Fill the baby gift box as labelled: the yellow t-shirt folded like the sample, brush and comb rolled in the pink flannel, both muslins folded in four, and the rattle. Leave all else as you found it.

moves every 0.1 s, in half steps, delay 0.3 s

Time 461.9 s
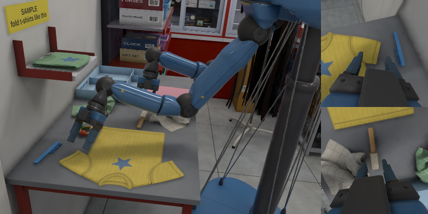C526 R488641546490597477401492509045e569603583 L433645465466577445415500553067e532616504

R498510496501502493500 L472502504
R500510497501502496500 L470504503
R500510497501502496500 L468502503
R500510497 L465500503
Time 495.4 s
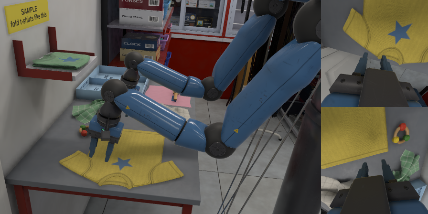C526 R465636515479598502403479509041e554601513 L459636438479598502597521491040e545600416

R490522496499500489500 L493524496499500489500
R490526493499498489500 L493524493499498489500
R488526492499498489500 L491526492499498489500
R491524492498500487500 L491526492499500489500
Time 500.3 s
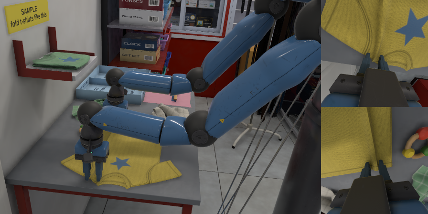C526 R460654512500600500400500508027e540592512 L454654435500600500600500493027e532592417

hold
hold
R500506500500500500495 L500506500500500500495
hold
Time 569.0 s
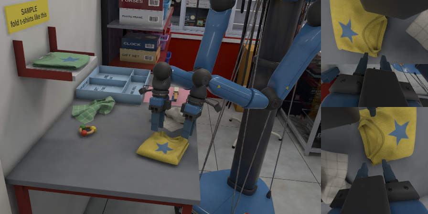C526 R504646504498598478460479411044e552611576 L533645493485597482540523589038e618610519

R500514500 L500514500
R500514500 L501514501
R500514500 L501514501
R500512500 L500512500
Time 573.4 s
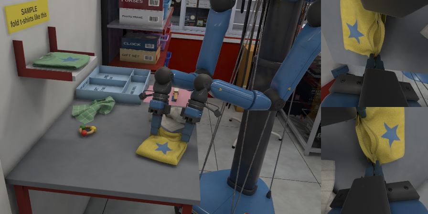C526 R501646499490591459463458417007e556613582 L531646488477591465537542583007e622611521

R497474494494500503500 L498472493496500502500
R497474494496500502500 L497474494494500503500
R498474496496500502500 L498476496494500503500
R498476496494500503500 L498476496496500502500
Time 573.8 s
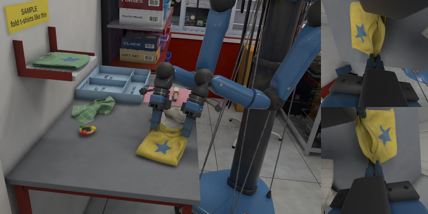C526 R501641497488589456464455419007e556613582 L531640487475589462536545582007e621611521

R498480496496500502500 L498480496496500502500
R498484496497500500500 L497484497
R498486496497500500500 L499488499497500500500
hold
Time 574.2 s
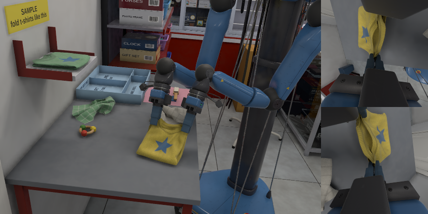C526 R500635496486587453465451420007e556613582 L530635486474587459536549580007e620611521

L500498500
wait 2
R499492499499500501500 L498492496499498501500
R497484494496500502500 L497484494496498502500
R495480490494500503500 L495480493496500502500
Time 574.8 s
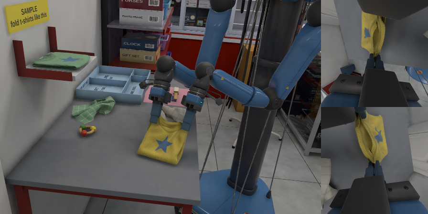C526 R500633496487586452465450421007e555613581 L530633485474586457535550579007e619611522

R494478489494500503500 L495476490494500503500
R495474487493498502500 L495474487493500502500
R495470487493500502500 L495472490493500502500
R494470486492500503500 L494470489492500503500
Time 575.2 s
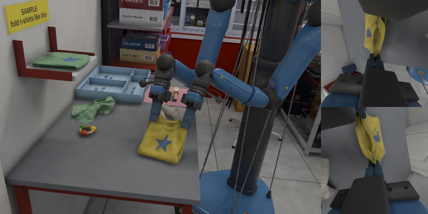C526 R499631494485585450465448422007e555613580 L529630484473585455534552578007e618610521

R494470486492500503500 L492470488492500503500
R492470488493500502500 L492470488492500503500
R494470486494500503500 L495468487492500503500
R495470487493500505500 L497470486494500503500
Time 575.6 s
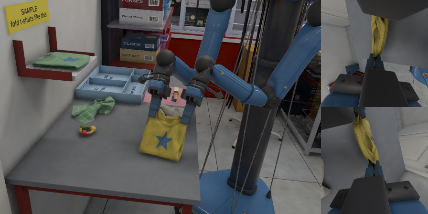C526 R498625491484582445467443425007e553612579 L528624482471582450533557575007e617610521

R495470487493500505500 L497472486494500503500
R497474489494500503500 L497474486494500503500
R499476489496500502500 L497476486496500502500
R501478490496502502500 L499478486497502503500
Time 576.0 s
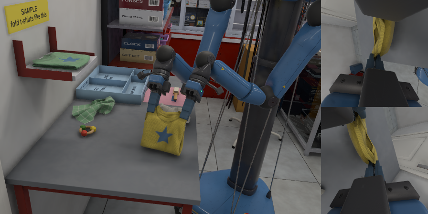C526 R497618489482579441468439428007e552611577 L526618479469579446532562572007e615609521

R504478490496504502500 L503478484497504503500
R511478491496506502500 L508480483496506502500
R517478491497508503500 L510480480496508502500
R519480491497510503500 L513480480497510503500
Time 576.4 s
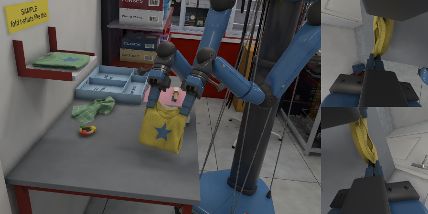C526 R496613486480576438469435430007e550611575 L526612476467576444531565570007e613608520

R521480489496512502500 L516480479497512503500
R522482490496514502500 L517480478496514502500
R525480490497514503500 L519480476497514500500
R528480490499514501500 L519482479499514501500
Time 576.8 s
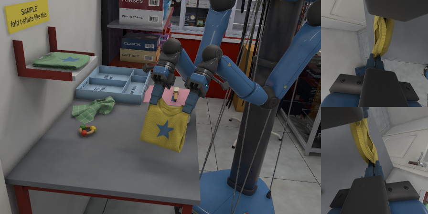C526 R500607484474574438465433435007e552611573 L528607471462574445535567566007e616609518

R528482490497514500500 L519482479497514503500
R527484492497514500500 L519484479496514502500
R525486493499512501500 L519486482497512500500
R521486495499512501500 L518486484497510500500
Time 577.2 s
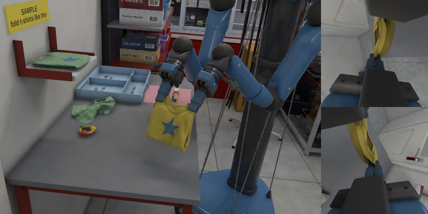C526 R505604482468573439460431439007e555611572 L532604466456573448540568561007e618610516

R520488496499510501500 L513488485499510501500
R517490496499508501500 L511490488499508501500
R513492495497506500500 L508492491499506501500
hold
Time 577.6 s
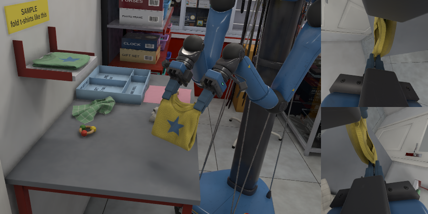C526 R510601480461571442455430445007e557610570 L536601462450571450545570555007e621611514

L501498499
hold
hold
R501500501
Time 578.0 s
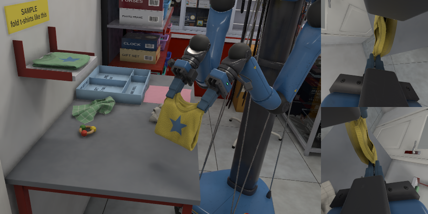C526 R513599479458570443452429448007e559610569 L538599460447570452547571553007e622611513

hold
hold
hold
B500499496
B500498488
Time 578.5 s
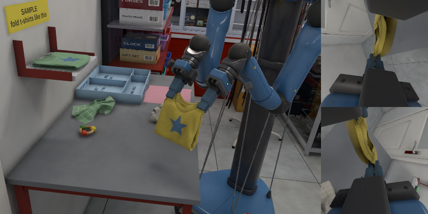C526 R513599479458570443452429448007e559610569 L538599460447570452547571553007e622611513

B501496478
B502494468
B503492458
L497500503 B503491449
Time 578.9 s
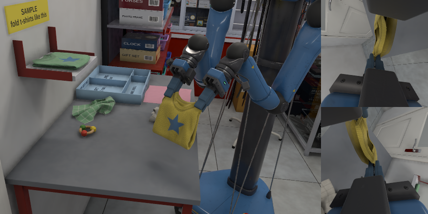C526 R509599484456570444451429450007e558610572 L533599464446570454549571551007e619611514

B503490442
B503489436
B503488431
L501498501499500499495 B503487427
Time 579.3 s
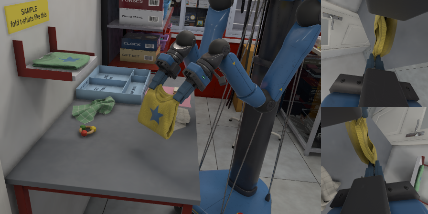C526 R494599501449570450444429456007e555610580 L515599478440570462555571544007e610611516

B504486423
B504486422
B504486422
B504486423
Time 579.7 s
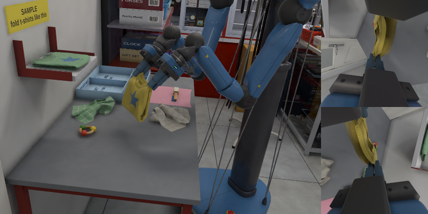C526 R476599533440570463436429469007e552610597 L492599506434571475564571531007e592611523

B504487426
B503488430
B503488435
B503489442
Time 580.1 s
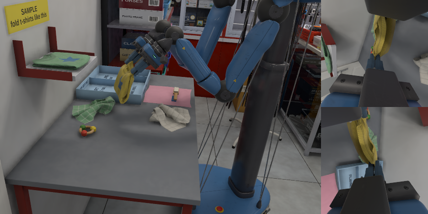C526 R464599573433570478431429486007e553610617 L473599543430571492569571515005e574611535

B503491450
B502493458
B502494467
B501496476
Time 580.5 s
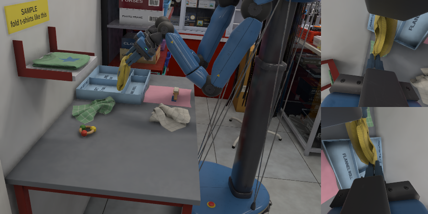C526 R462599607430570491429429499007e558610633 L465599575429571505571571501005e562611548

B501498486
hold
hold
hold
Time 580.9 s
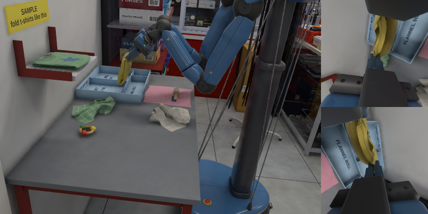C526 R463599622429570498430429506007e562610641 L463599591430571512571571494005e557611556

hold
hold
hold
hold
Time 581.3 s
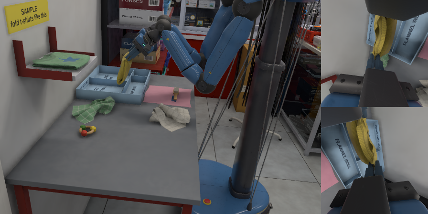C526 R463599623429570498430429506007e562610641 L463599591430571512571571494005e557611557

hold
hold
hold
hold
hold
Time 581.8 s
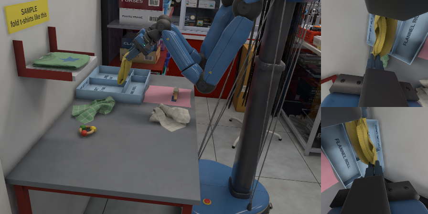C526 R463599623429570498430429506007e562610641 L463599591430571512571571494005e557611557

hold
hold
hold
hold
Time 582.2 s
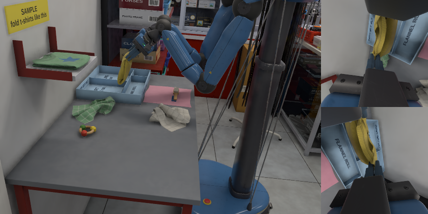C526 R463599623429570498430429506007e562610641 L463599591430571512571571494005e557611557

hold
hold
hold
hold
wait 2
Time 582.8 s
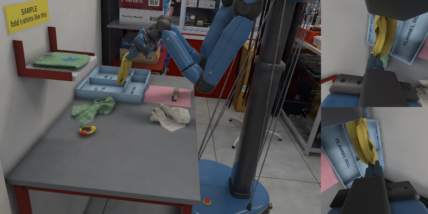C526 R463599623429570498430429506007e562610641 L463599591430571512571571494005e557611557

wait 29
R489500501 L489500501
R475502501 L475502501
R466502502 L466502502
R462502500 L462502500
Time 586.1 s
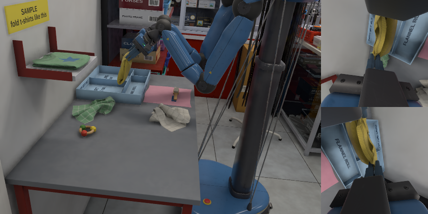C526 R463599623429570498430429506007e562610641 L463599591430571512571571494005e557611557

R458502502 L456502501
R456500503 L453502501
R453500504 L450500501
R449502502 L449502502
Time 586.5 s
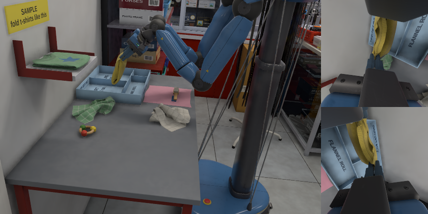C526 R455600623429571498430429506007e558608641 L455599592430571512571571494005e552609558

R448502501 L448502501
R449502502 L448502501
R449502502 L449504502
R452504502 L451504504
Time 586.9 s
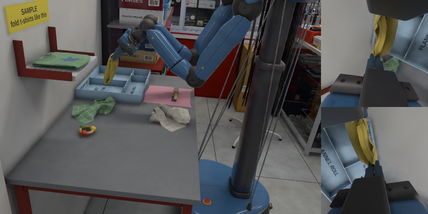C526 R442600624429571498429429506007e548604640 L442600592430571512571570494005e543605560

R455504502 L453502501
R458504502 L456502501
R460504502 L460504502
R466504502 L466506502
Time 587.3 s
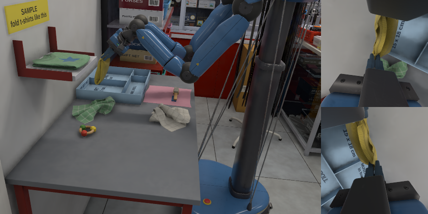C526 R432602624429571498429429506007e543600640 L431601593430571512571571494005e537601561

R472504501 L472506501
R477506501 L477508501
R483512501 L483512501
R489518501501500499500 L487518499
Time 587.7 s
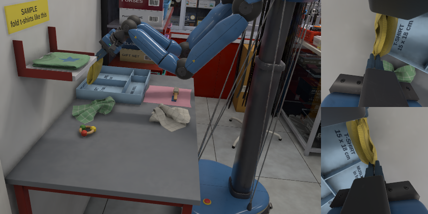C526 R423603625429571498429429506007e536595639 L422603593430571512571571494005e531597562

R490526502 L489526501501500499500
R489532501 L489532501
R492536500500500497500 L492536500500500497500
R493536502 L494536500
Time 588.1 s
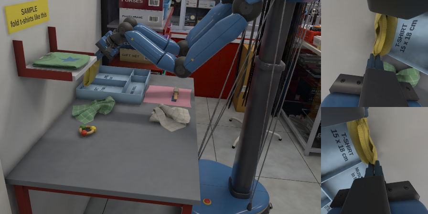C526 R420606625430571499429430505007e534594639 L419606593430571512571570494005e529596562

R494534500500500497500 L494534500500500497500
R500532500500500497500 L497532500
R506526500500500497500 L506524500500500497500
R511522499498500496500 L514522499498500496500
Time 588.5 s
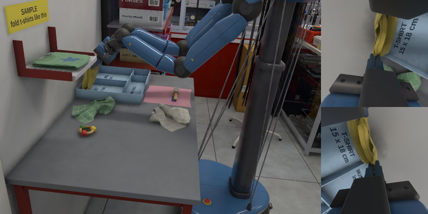C526 R418614625431572499428431505007e534594640 L417614593432572512572569495005e529596561

R518518498498500496500 L520518499498500496500
R525516499500500494500 L525518499500500494500
R528516499500500494500 L528516499500500494500
R531516499500500494500 L530516497498500493500
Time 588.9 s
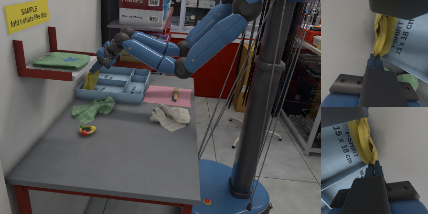C526 R420621625433574498426434506007e536595640 L419621593434574512574567494005e531597561

R530518497500500494500 L530518497498500493500
R527518497500500494500 L528518499500500494500
R525522499500500492500 L525522499500500492500
R524522497500500492500 L524524497500502492500
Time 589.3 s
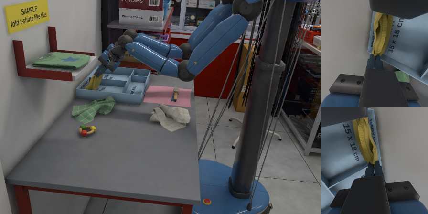C526 R426624624436577498423436506007e539598640 L424624593437577511577564494005e534599560

R524526497500500492500 L524526497500502492500
R523528499500500492500 L521528498500500492500
R521526498500500492500 L520526499500500492500
R521528498500500492500 L520528499500500492500
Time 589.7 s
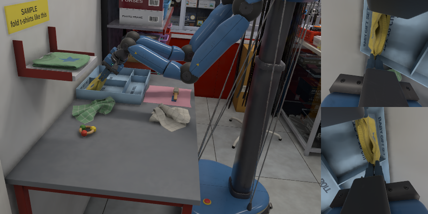C526 R432630624441581498419442506007e543601640 L431630592442581512581558493005e538602559

R518528498500500492500 L520528499500500492500
R517526499498500493500 L517526499500500492500
R514524499498500493500 L514524499498500493500
R511524499500500492500 L513524498498500493500
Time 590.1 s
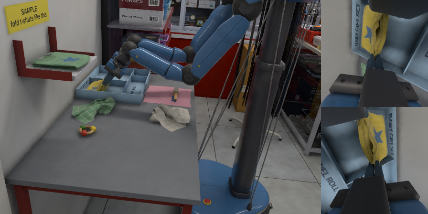C526 R436636624446584497416446506007e544602641 L435636592447584511584554494005e539603559

R511524499501500493500 L513524498498500493500
R511524499500500494500 L511524499500500494500
R510524498500500494500 L510524501500500494500
R508522500500500494500 L510522498501500493500
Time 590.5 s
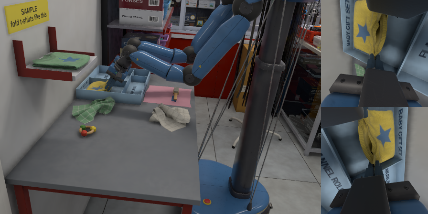C526 R439642623451587497413452507007e545602641 L438642592452587510587549493005e540603558

R508520500500500494500 L508520500500500494500
R508518500500500494500 L508518500500500494500
R506516500498500496500 L506516500500500494500
R503512500 L504512498
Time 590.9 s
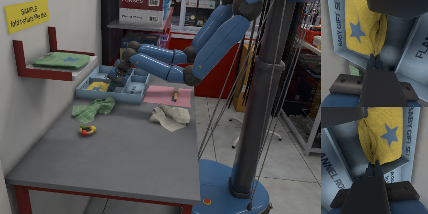C526 R441647623455589497411455507007e545602641 L440647592456589511589545493005e540604558

R503506500
R503502500501500499500
hold
L500502500
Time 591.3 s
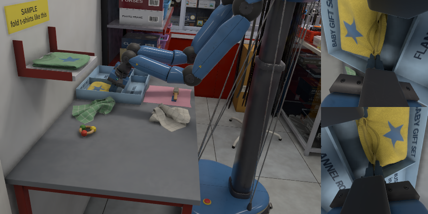C526 R442650623457590496410457507008e545602641 L441650592458590510590543493005e540604558

R500500500500500500509 L500502500499500499511
hold
R500498500500500500516 L503498500500500500518
R501498501
R503496500500500500515 L501496501500500500507
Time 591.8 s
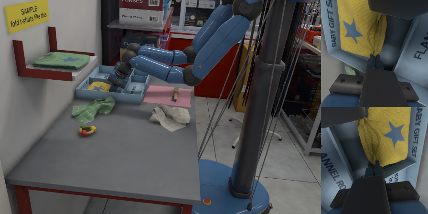C526 R442650623457590497410458507008e545602641 L441650591458590510590543493005e540604558

hold
L503496500
R500498500
R503496500
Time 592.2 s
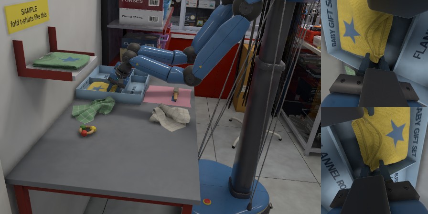C526 R442649623457590497410458507030e546602641 L441649592458590510590543493030e541604558

L503498500
R506496500 L506494500500500500503
R508492500 L508492500
R511490499500500500503 L511490499
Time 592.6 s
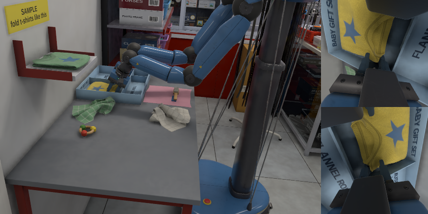C526 R443649623457590497410458507030e546603641 L442649592458590510590543493030e541604558

R514488499 L513488498
R514486499500500500504 L514486499
R514484499 L514484499
R515484498 L515484498
